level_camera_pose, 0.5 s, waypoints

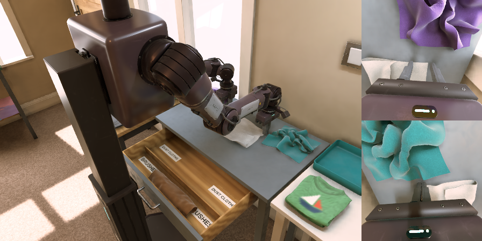R 316 799 944, -1 100 -1, -79 -1 -61, 2. L 163 793 1154, -2 100 -2, 79 3 62, 45. Base. Camera 1613, -6 59 80, 100 10 0
R579700486499600499421499439002 L541698539498600498579503562045 B500500500

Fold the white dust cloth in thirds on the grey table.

R579700486499600499421499439003 L541699538
